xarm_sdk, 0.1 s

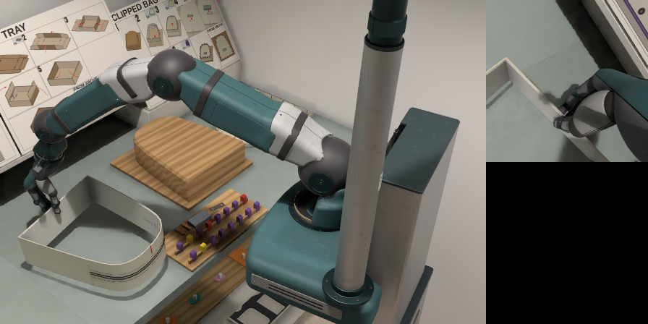R 693 118 912, -39 -1 -92, 92 8 -38, 0, tips 15 38 124, 21 54 125, 4 53 126. Base. Camera -280 972 1979, 38 -70 -60, -88 -48 1
arm.set_servo_cartesian([692.6, 118.1, 912.1, -157.4, -1.1, 94.6])
arm.set_gripper_position(2)
arm.move_thumb(15.5, 38.4, 124.3)
arm.move_index(20.7, 54.3, 125.0)
arm.move_middle(3.6, 53.0, 125.6)
base.move(0.0, 0.0, 0.0)

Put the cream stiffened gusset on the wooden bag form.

arm.set_servo_cartesian([657.0, 138.1, 922.2, -154.8, 1.8, 111.6])
arm.set_gripper_position(0)
arm.move_thumb(16.1, 47.3, 121.4)
arm.move_index(20.4, 49.4, 123.2)
arm.move_middle(3.9, 49.3, 124.0)
base.move(0.2, 0.0, 0.0)
